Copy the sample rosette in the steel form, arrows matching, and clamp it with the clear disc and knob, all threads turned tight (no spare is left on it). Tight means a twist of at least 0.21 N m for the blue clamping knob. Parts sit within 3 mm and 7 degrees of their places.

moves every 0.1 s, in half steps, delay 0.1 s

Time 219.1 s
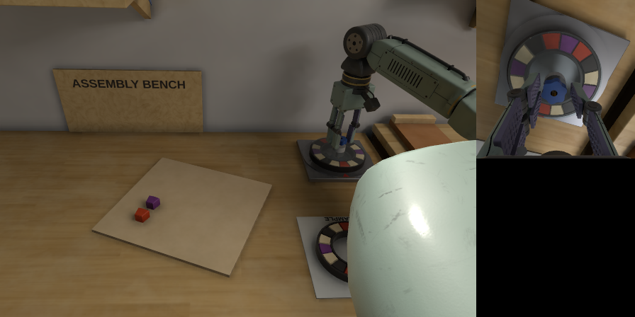C535 R571617444499600500589500545039e614576367

R498500501500378500500
R498498501502376499500e499506503
R500500500500378500500
R502500499500376500500e500498500
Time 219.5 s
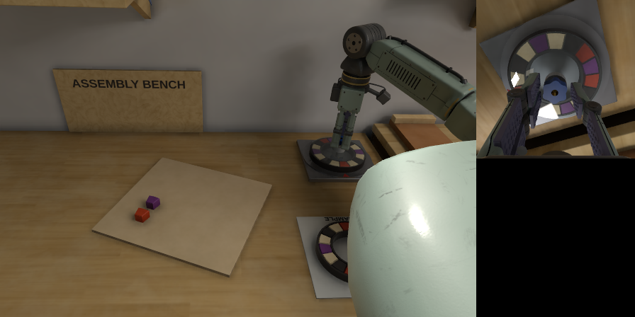C535 R571617444500600500523500597039e614578368

R500502500500376500500e500486496
R500500500502378499500e502486495
R500500500500374500500
R500500500500378500500e501510502
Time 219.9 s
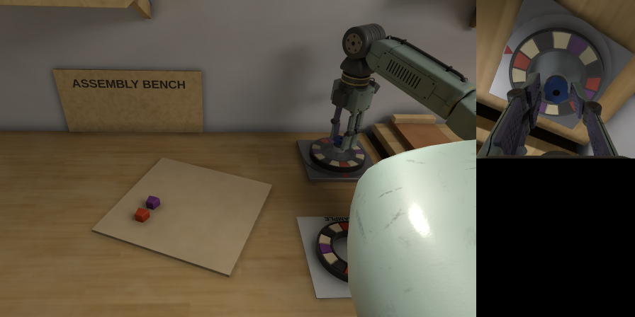C535 R571617444500600500432500573039e614578368

R500500500500376500500
R500500500500382500500e499506503
R500500500500416500500
R500500500500462500500
